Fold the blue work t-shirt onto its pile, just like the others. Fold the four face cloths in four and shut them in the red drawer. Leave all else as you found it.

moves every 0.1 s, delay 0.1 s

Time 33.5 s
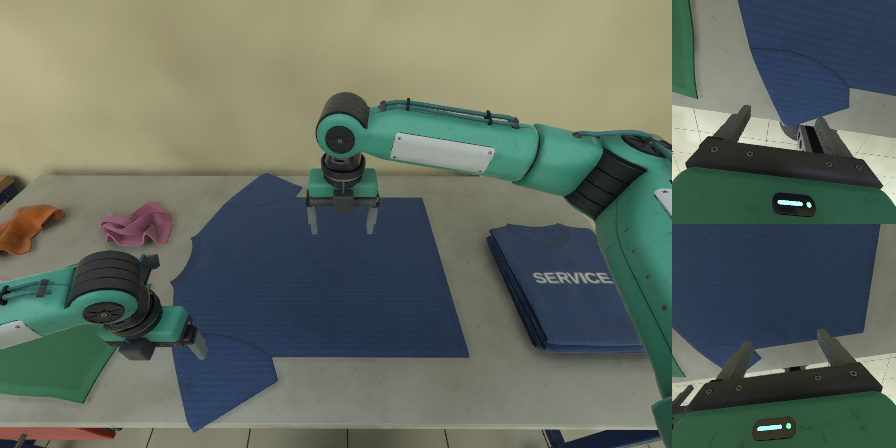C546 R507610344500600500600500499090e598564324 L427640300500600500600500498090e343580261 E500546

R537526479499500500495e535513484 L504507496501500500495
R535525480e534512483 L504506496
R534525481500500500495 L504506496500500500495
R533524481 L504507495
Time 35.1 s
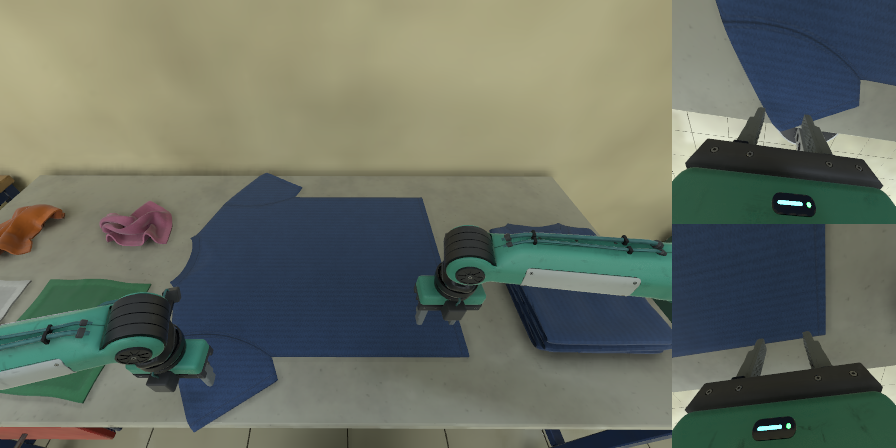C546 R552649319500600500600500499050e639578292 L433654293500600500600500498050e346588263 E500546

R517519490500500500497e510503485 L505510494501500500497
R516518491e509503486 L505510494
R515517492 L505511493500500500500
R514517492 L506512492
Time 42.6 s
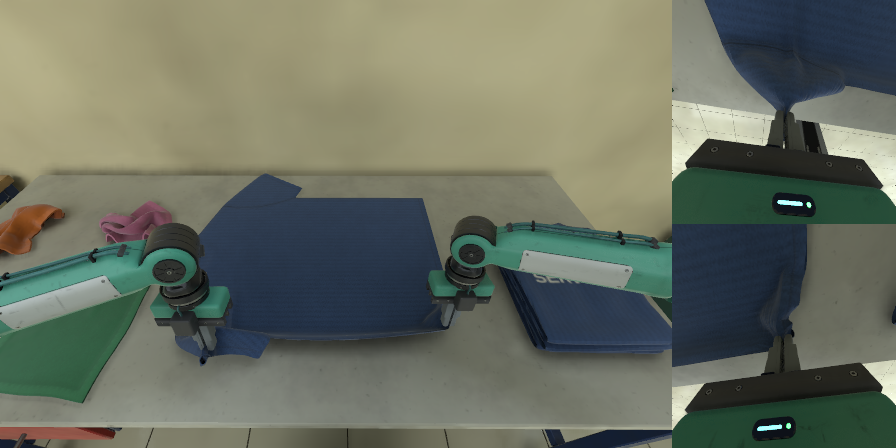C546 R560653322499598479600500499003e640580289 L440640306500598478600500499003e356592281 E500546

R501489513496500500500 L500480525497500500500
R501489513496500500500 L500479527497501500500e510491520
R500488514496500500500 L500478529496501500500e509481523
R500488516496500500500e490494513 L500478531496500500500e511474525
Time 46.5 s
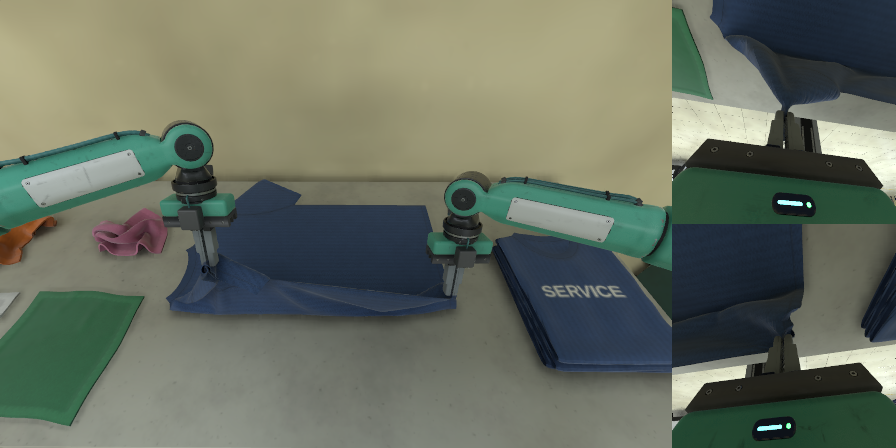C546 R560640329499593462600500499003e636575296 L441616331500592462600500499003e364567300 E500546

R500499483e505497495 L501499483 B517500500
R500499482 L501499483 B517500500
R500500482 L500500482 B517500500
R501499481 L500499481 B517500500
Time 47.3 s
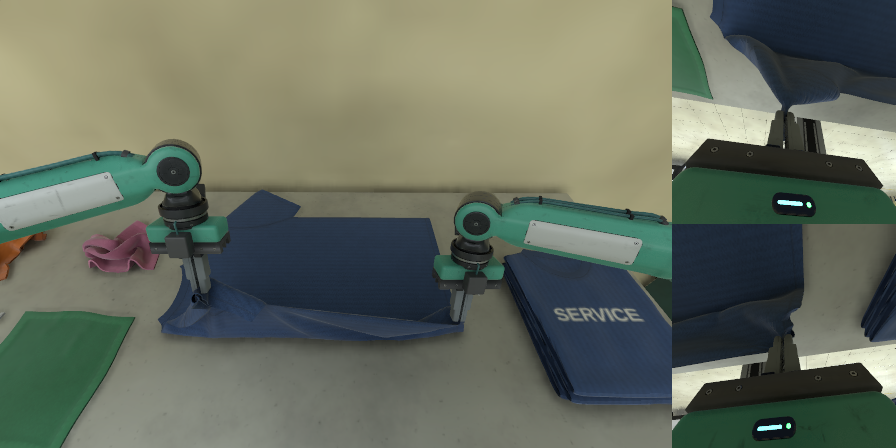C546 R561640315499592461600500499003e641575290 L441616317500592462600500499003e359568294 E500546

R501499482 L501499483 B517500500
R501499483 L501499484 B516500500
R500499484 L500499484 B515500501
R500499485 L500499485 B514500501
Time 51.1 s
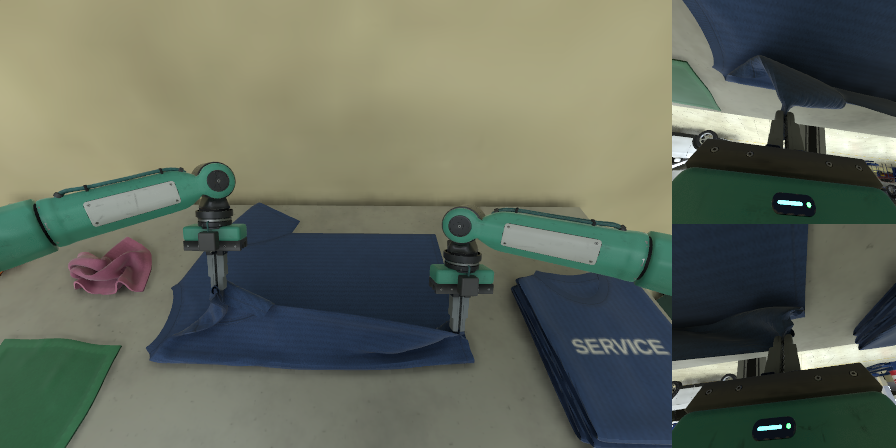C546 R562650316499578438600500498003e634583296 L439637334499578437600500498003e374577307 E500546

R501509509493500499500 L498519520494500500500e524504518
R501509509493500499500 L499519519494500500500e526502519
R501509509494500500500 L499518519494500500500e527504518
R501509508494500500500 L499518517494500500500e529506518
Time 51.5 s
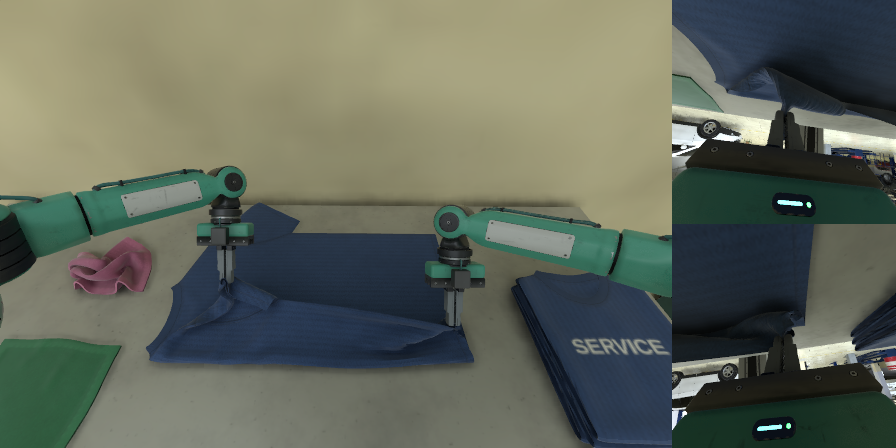C546 R563654321499572430600500498003e629587299 L439645343499571430600500498003e384579314 E500546

R500509508493500500500 L500518515494500500500e531505518
R500509507493499500500 L500518515493501501500
R500509506493499500500 L500518514493501501500
R500508505493500500500e482505513 L500518512493500500500
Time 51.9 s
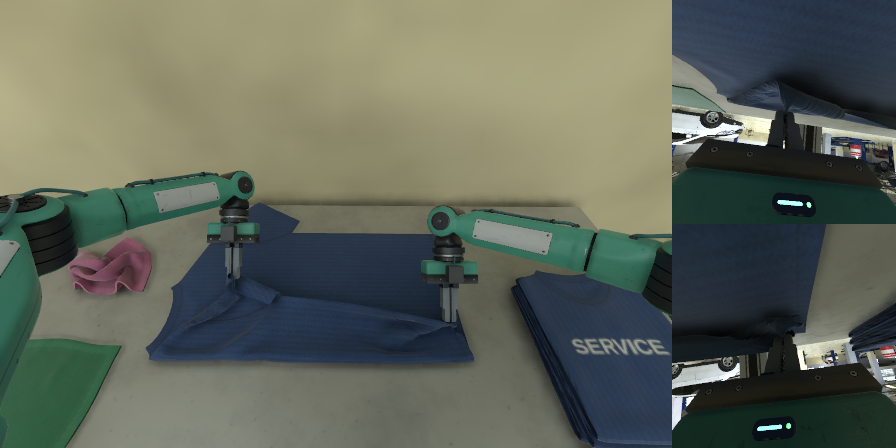C546 R563658324499564423600500498003e623590303 L439653350499563423600500498003e396583320 E500546

R500508504493500500500e483503512 L500516510494500500500
R500507503496500499500e486501510 L500515506496500500500
R500507502e489500508 L500514504
R500505501500500500500e493500505 L499512502
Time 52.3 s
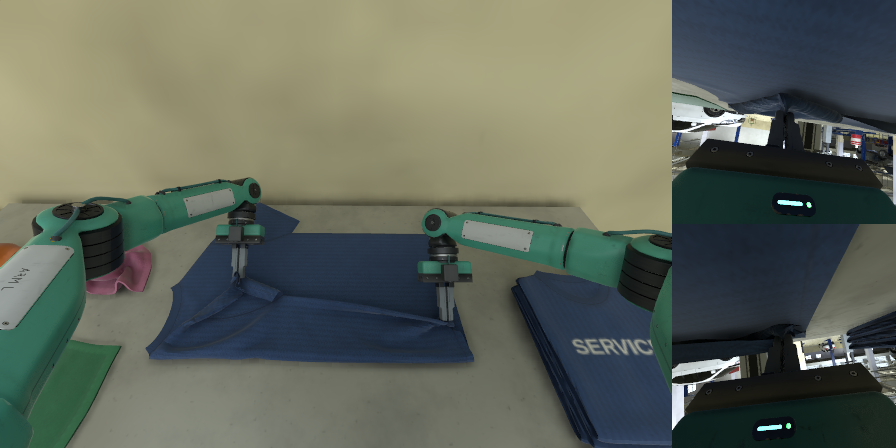C546 R563662326499558418600500498003e618590307 L439661354499557418600500499003e406589322 E500546

R500505500 L499511501
L499507500
hold
hold
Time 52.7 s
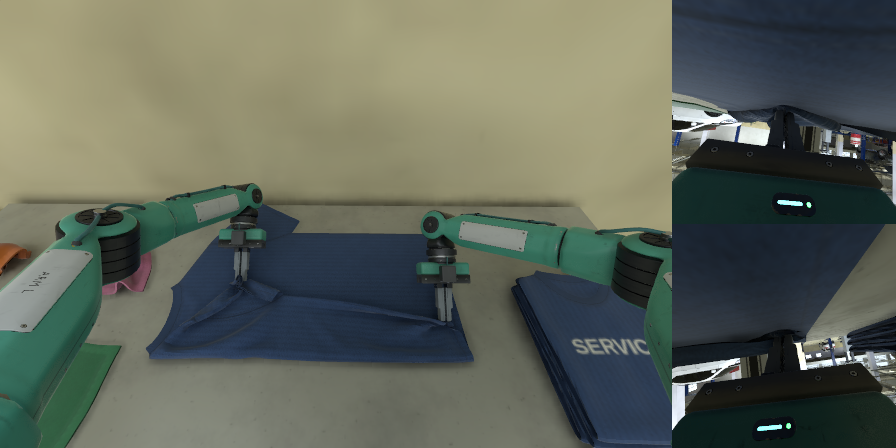C546 R563663327498557418600500498003e617591307 L439664355499557418600500498003e409591322 E500546

hold
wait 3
R500494493502500500500 L500488490502500500500
R500487488504500500500 L500475480504501500500e465475495
R500482484505500499500 L499467473505500500500e459465494
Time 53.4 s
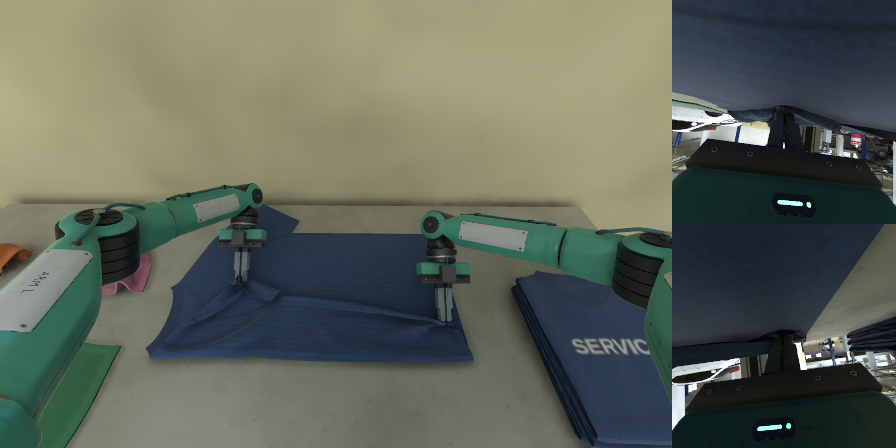C546 R563662325498559419600500498003e620589305 L439662353498558419600500498003e401586320 E500546

R499482483504500499500 L499467471504500500500e463468490
R500484484503500500500 L500468470504500500500e466476488
R500485484504500500500 L500468470504500500500e468478486
R499485483506500500500 L501468469506499500500e468478484
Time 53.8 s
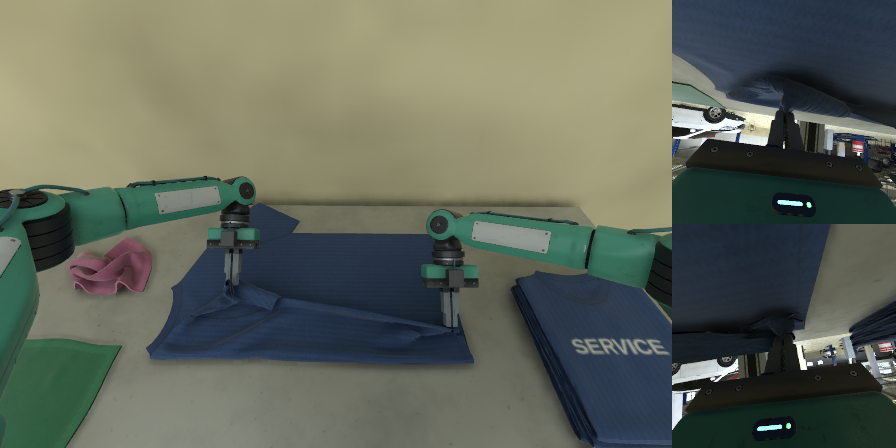C546 R563656320499563422600499498003e625586303 L439651343498563423600500497003e389577318 E500546

R499485482508500500500 L501467467508499500500e468479481
R499486481509500500500 L501468464509500499500e468479479
R499486481510500500500 L501468463509500499500e470479478
R499488481509499500500 L501471464509500500500e473481478
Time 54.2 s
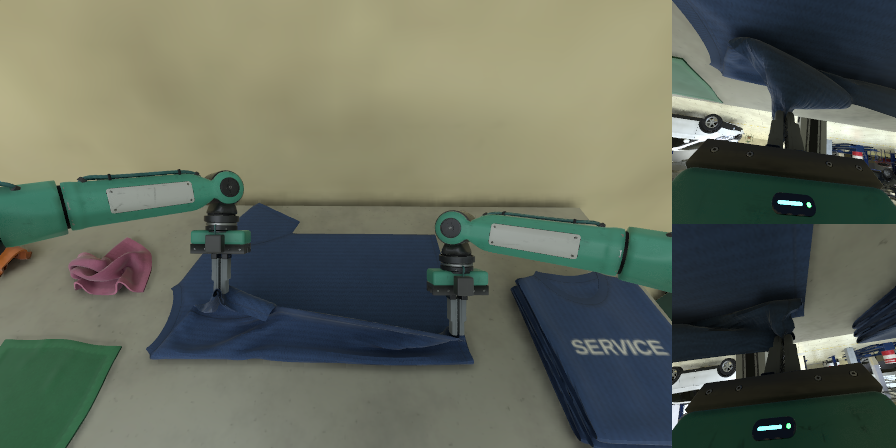C546 R562651313499571430600500498003e633581297 L439638330498572430600500498003e375568310 E500546

R499488482509500500500 L501472465509500500500e477483479
R499490481509500500500 L501476463508500500500e479486480
R500491479508500500500 L501477462508500500500e481489479
R499492478508500501500 L502479462508500500500e481488479
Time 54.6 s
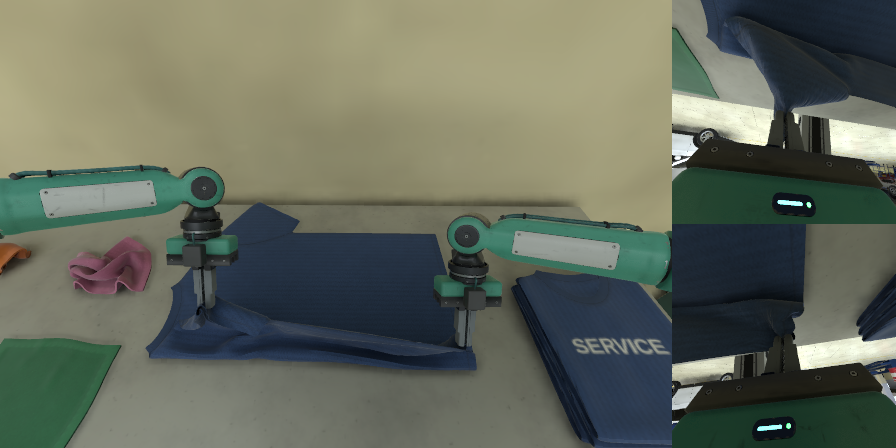C546 R562645304500581441600499498003e640576290 L440626313498581441600500498003e362559298 E500546

R499493479508500501500 L502481464508500499500
R500494484508500500500 L501486470507500499500
R500496489506500500500 L500491480506500500500
R500500497501500500500 L500499495501500500500
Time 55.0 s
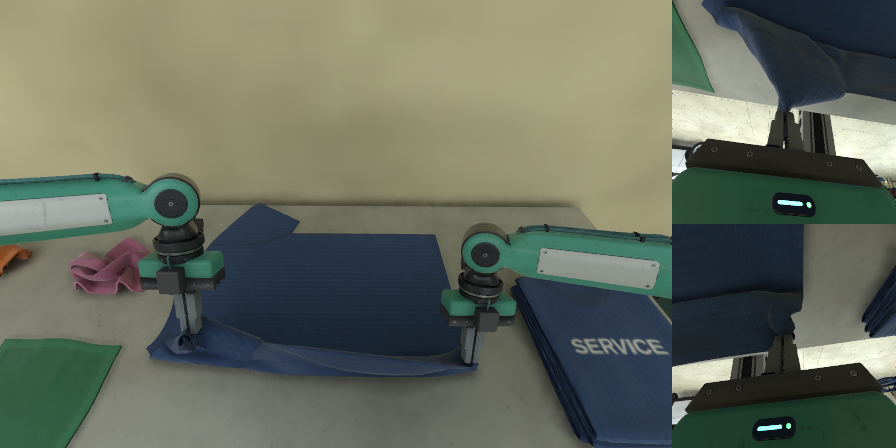C546 R562644297499587451600500498003e644575285 L440620300499587451600500498003e356556291 E500546

R500504504495500500500 L500507509496500500500
R501508512492500500500 L499515521492500500500
R501510516492500500500 L499521527491500500500
R501511516492500500500 L498524530492500500500
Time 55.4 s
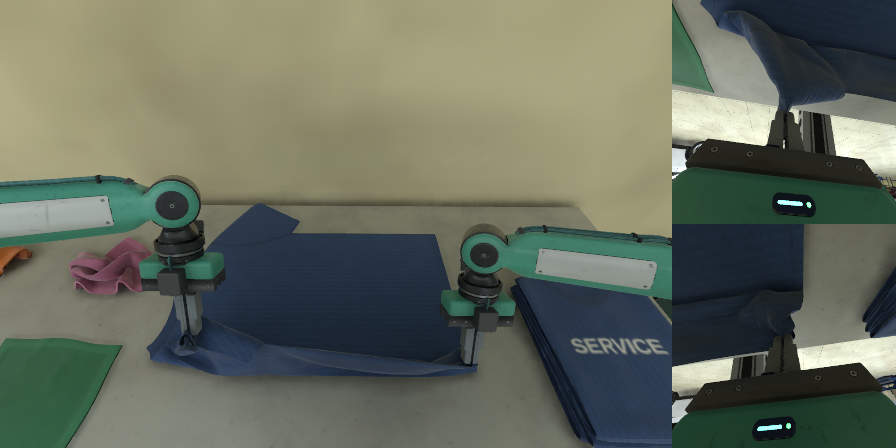C546 R562646300499584445600500498003e642577288 L440624305499584445600500498003e360560296 E500546

R501511515492499499500 L498526530493500501500
R502512514492499499500 L499527530492500501500e523513524
R501513513492500500500 L499528530492501500500
R502513513491500500500 L499530531492501500500
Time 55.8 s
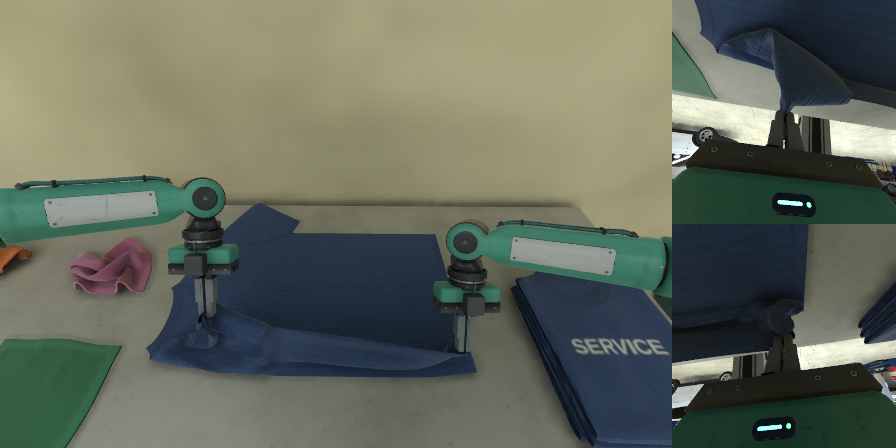C546 R563651306500576435600500499003e636581294 L439635318499576435600500498003e369565305 E500546

R502513512491500500500 L499532530491500500500
R501513511491500500500 L499531528491500500500
R501513510491500500500e483509514 L499529526492500500500
R501512508493500499500 L499526523494500500500
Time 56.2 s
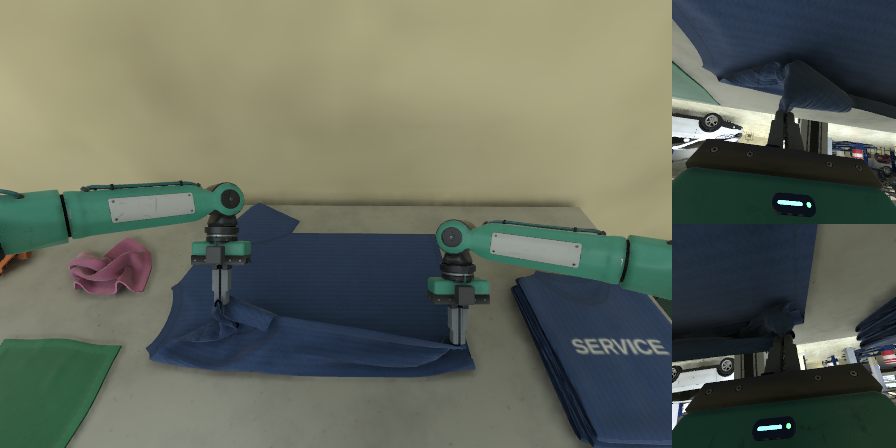C546 R563656311499568427600500498003e632584297 L439646329499568426600500498003e378573311 E500546

R501511506495500499500 L499525520495500501500
R501510504497500500500 L499523517496500501500
R501509504497500500500 L499521516497501500500e528516512
R501508503496500500500 L499519514497501500500e527514510
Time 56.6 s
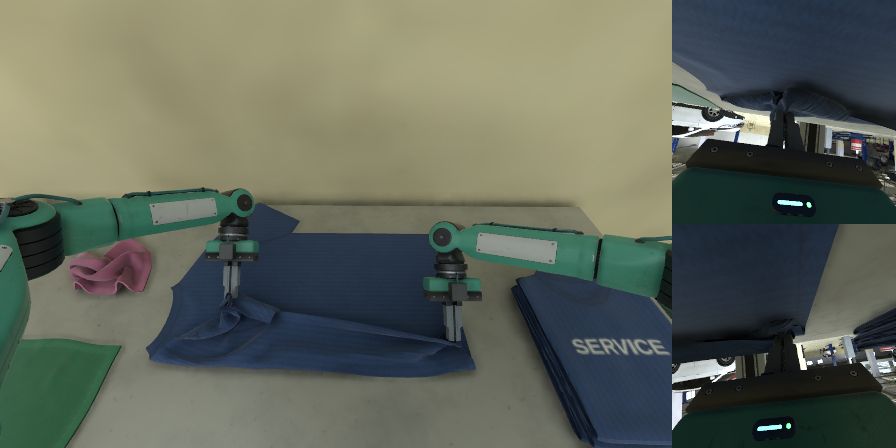C546 R563660314499562421600500498003e627587301 L439657339499561421600500498003e389581316 E500546

R501508502496499500500 L500517512497500500500e526515508
R501505501 L500511506
hold
hold
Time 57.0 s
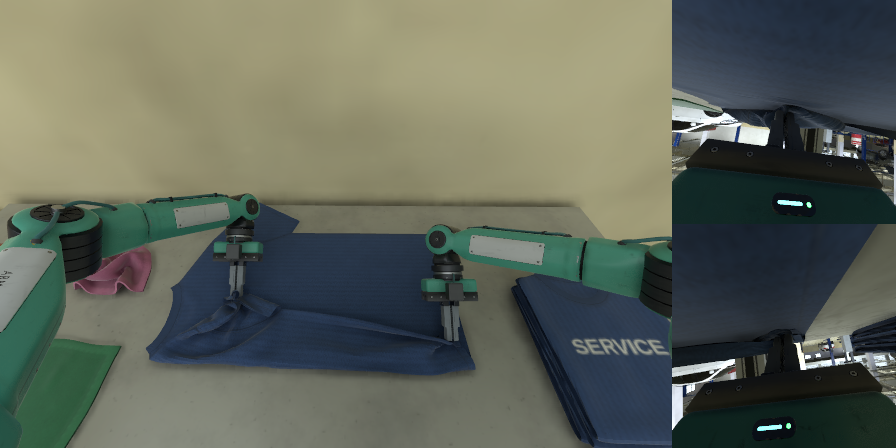C546 R564664316499557418600500499003e624590302 L439664344499557418600500498003e397587319 E500546

hold
hold
hold
hold
hold
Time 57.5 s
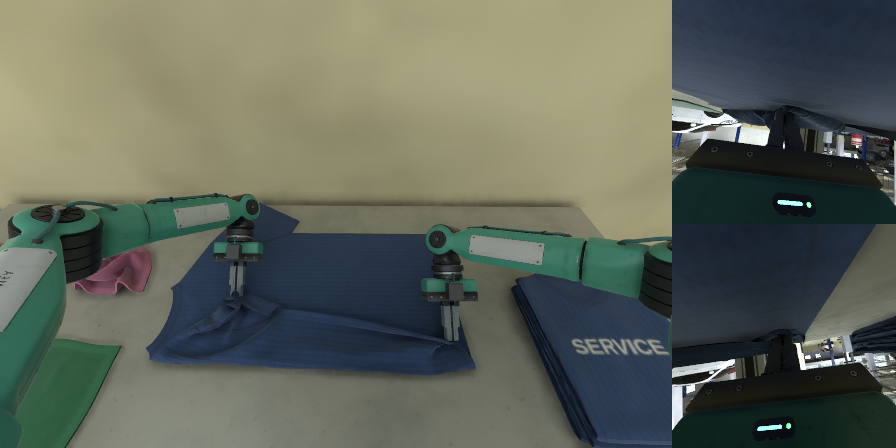C546 R564664316499558418600500499003e624590303 L439664344499558418600500498003e397587319 E500546

hold
R500500500500500500510 L498500504500500501510
R500500501500500500506 L497500509500500500506
R501500501 L497500509
R501500501500500500513 L498500507500500500512
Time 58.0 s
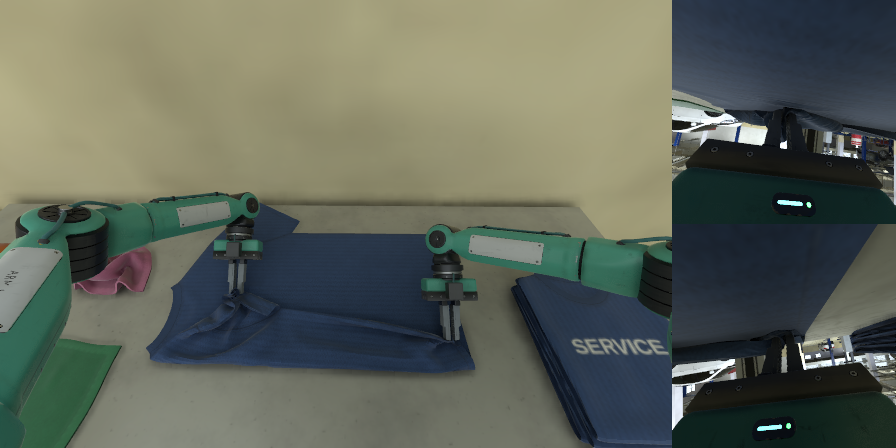C546 R564664316499558418600500499008e623590303 L438664347499557418600500498009e400587320 E500546

R503499501 L498500505
R504499501500500500515 L498499504500500500524
R506499501 L498499502
R506500501500500500513 L499499501501501500537
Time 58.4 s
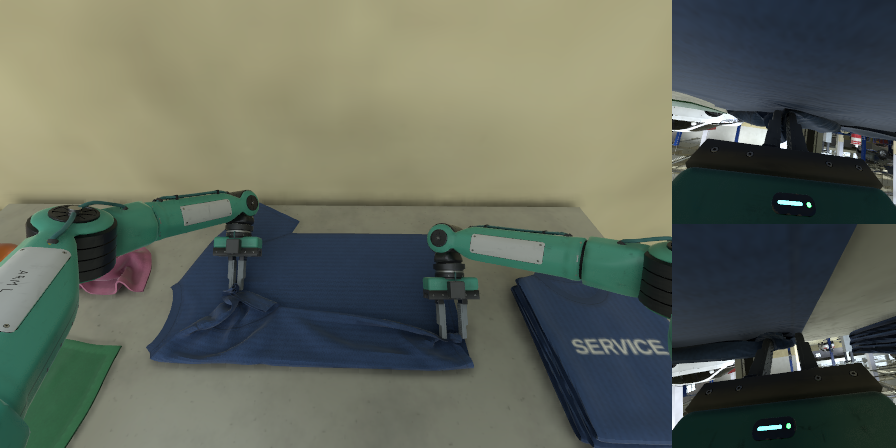C546 R565664317499557418600500499033e624590302 L437664349499557418600500499012e401588321 E500546

R506500501 L499499502
R505499503 L499498504
R503497508502500500500 L498497508502500500500
R500494514505500500500 L498495514504500500500
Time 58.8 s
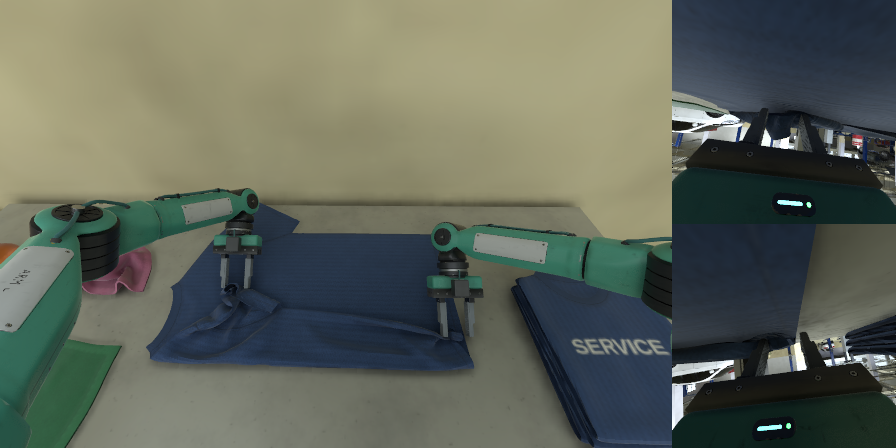C546 R568664319499557418600500498046e624590302 L437664351498558418600500498046e402588321 E500546

R499491520506500499500 L499491519506500500500
R500489525507501499500 L499488521507500501500
R500488527509501500500 L500487521510500500500
R500488526512500500500 L500487519513500500500e497482504
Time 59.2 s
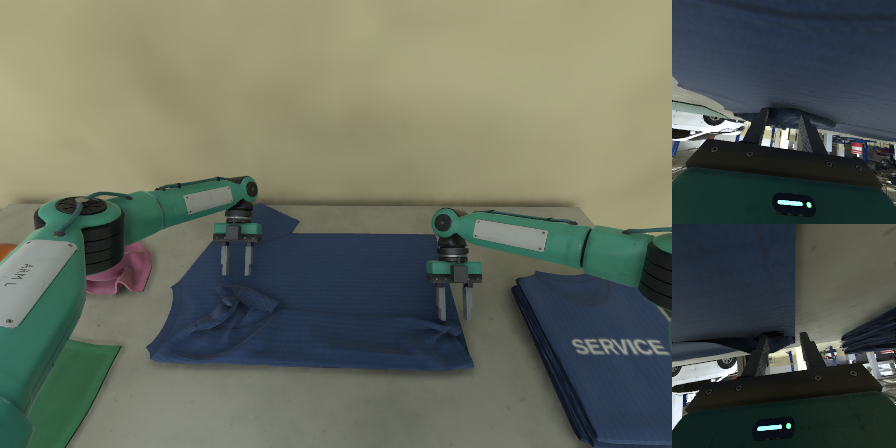C546 R568661328498565424600500498046e623587304 L436661359498565424600501498046e405585322 E500546

R499487525515499500500 L500486517514500500500
R499485525515500500500e502483504 L499484517514500500500
R499484526515500500500 L500484517515500499500
R499483528515500500500 L500483517515500500500
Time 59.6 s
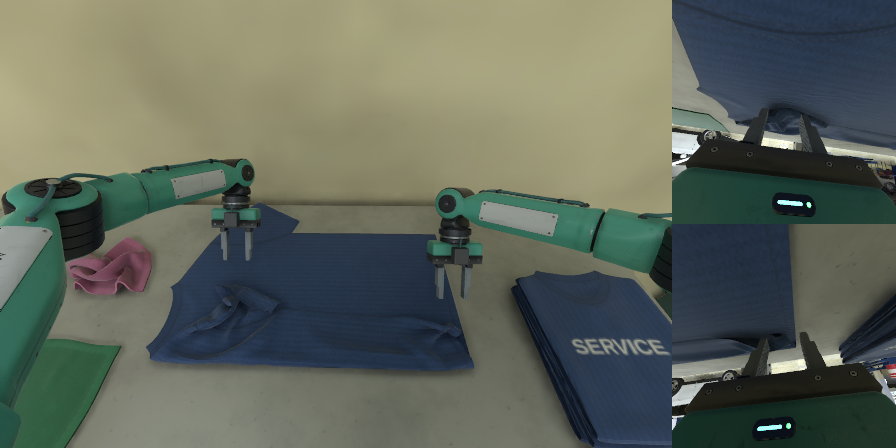C546 R568654340499580440600500498046e625579305 L436654368498580440600500498046e399575323 E500546

R498481528514500500500 L500481517514500500500
R498480529514500500500 L500480517514500500500
R498480530515500500500 L500480516515500499500
R498480529514500500500 L500480514514500499500e490483497
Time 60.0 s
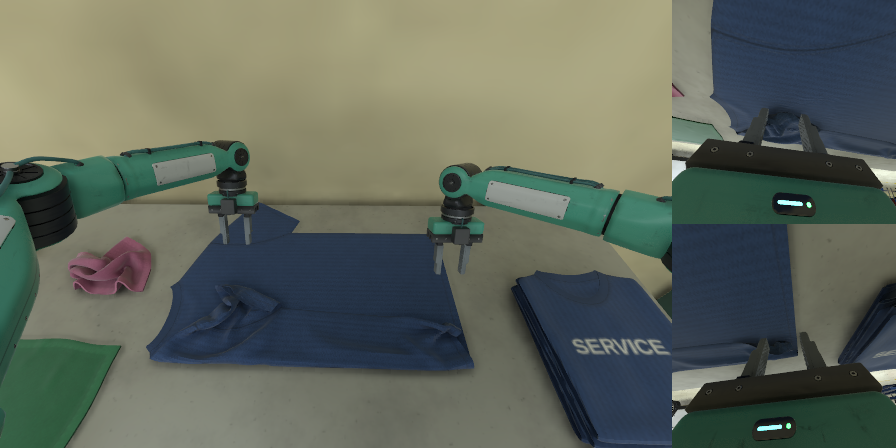C546 R567647351499590456600500498046e625575305 L437647374498590456600501498046e395570321 E500546

R498486518509500500500 L500486508508500500500e496489498
L499494502503500500500e501497501
R500500500 Le503502502
hold
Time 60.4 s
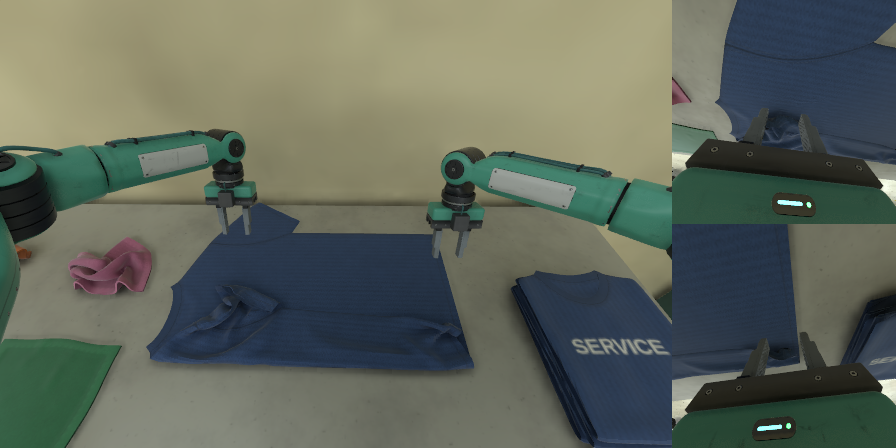C546 R567643358499594466600500498046e626572306 L437643378499594465600500498046e391565320 E500546

hold
L500499499
R500499497
R500499497
hold
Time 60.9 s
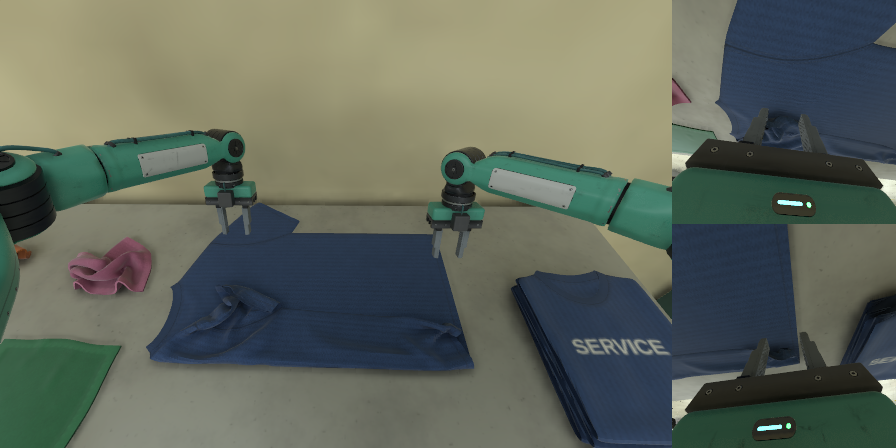C546 R567643358499594465600500498046e626572306 L437643378499594465600500498046e391565320 E500546

hold
R498500482504500500495 L501500477504500500495
R497502466508500500490 L502502456508500500490
R497503458510500500500e525497477 L502502445510499500500e458491473
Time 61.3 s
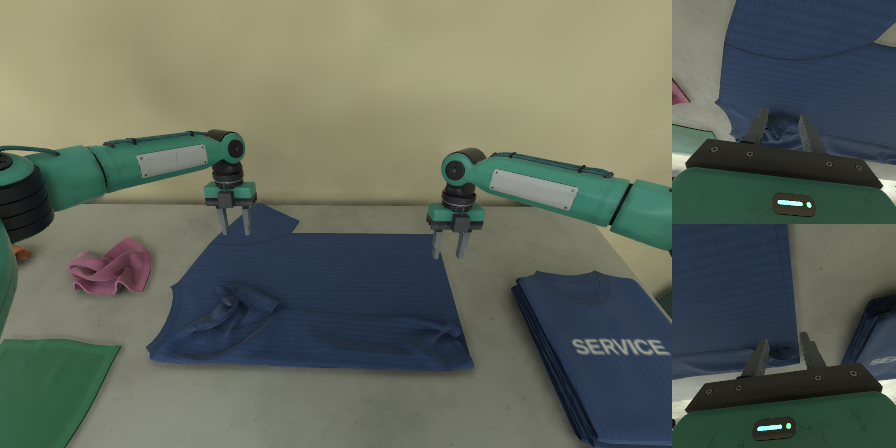C546 R566644352499595469600500498036e631572300 L437644371499595469600501498036e382563314 E500546

R497504460510500500494e521497479 L503504448510499500494e466493475
R497507464509500500500e518499481 L503508453510500499500e473497476
R497509467509500500495 L503510457509500499495e475501478
R496510469509500500500 L502511461509500500500e481502482
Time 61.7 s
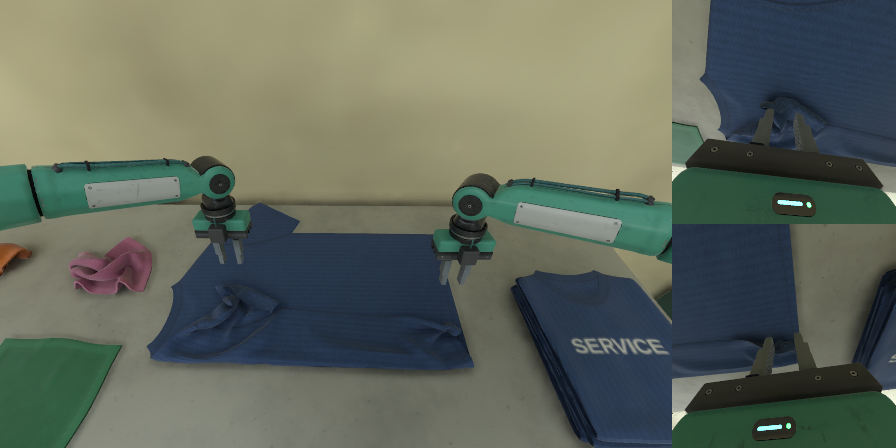C546 R565646338500598483600500498025e639571293 L438646352499599483600500498025e369561306 E500546

R496510469509500500495 L502511463509500500495e484502484
R496511470510499500500 L502511466509500499500
R496512471509499500500 L502512469509500499500
R495514472506500500500 L502515472506500500500
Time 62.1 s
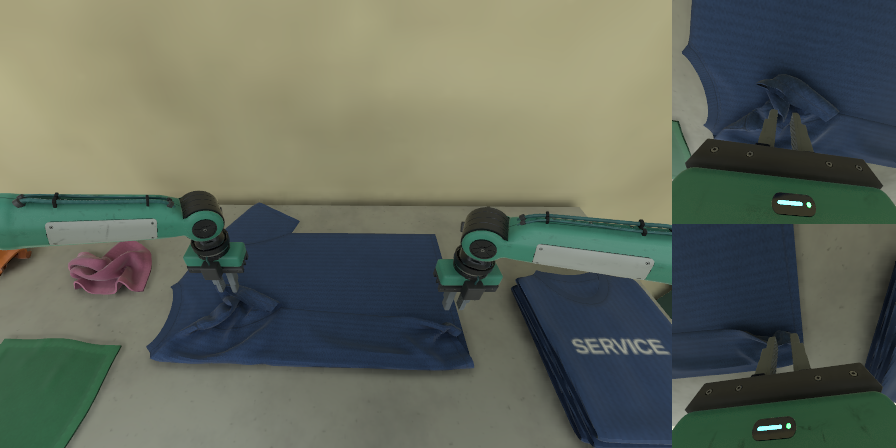C546 R563651325501600497600499499020e644573286 L439651338500600497600500498020e362562299 E500546

R495517473 L502519475
R495519478 L502521480
R496519483499500500497 L501520485500500500497
R497517490499500500497 L500518491
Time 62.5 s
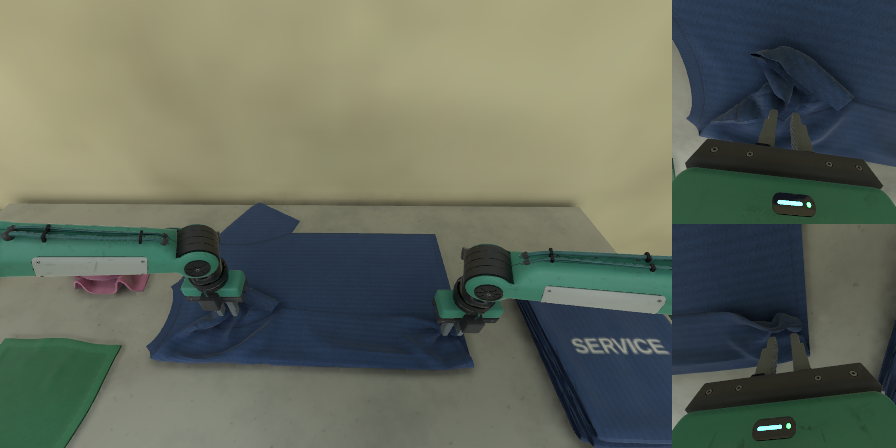C546 R562659316501600500600499498020e644578284 L440660329499600500600501498020e361567297 E500546

R499515497 L500515498
R500512502 L500512503e506504506
R500508503500500500506 L500508506500500500509
R501504505 L500503509
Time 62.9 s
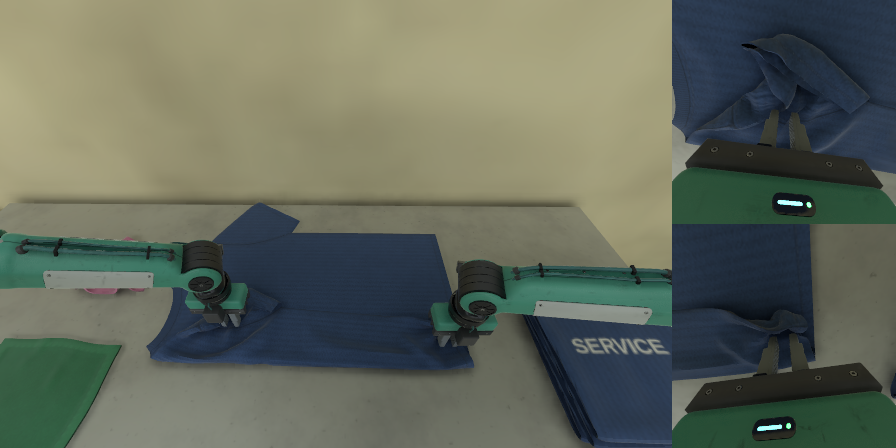C546 R561664315501600500600499498017e643580285 L440665328500600500600501498017e362569298 E500546

R501501507501500500507 L499500512500500500508
R502499509 L499499518
R503499512500500500504 L498499523500500500508
R504500514 L498499528
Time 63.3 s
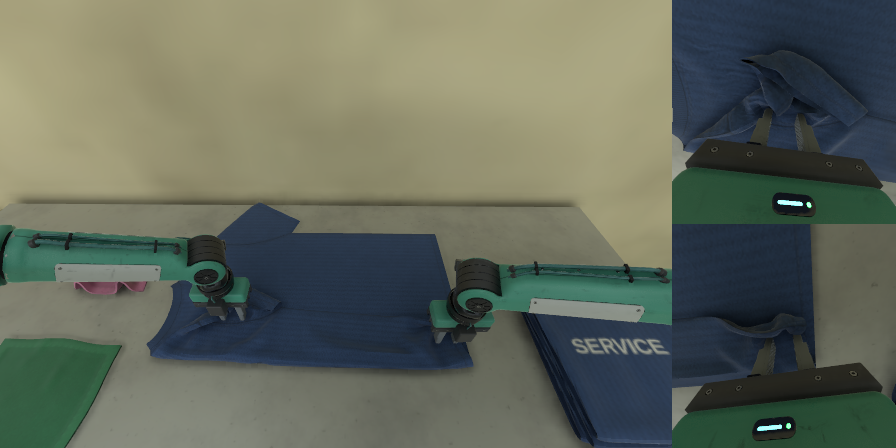C546 R562666318501600500600499498031e643580286 L439666335500600500600500498042e365570301 E500546

R504500515500500500505 L497500530500500500508e509498510
R504499515e497496505 L497500530e510498512
R503499515500500500504e497496506 L497499529501500500510e510499510
R503499515e496498506 L498499528
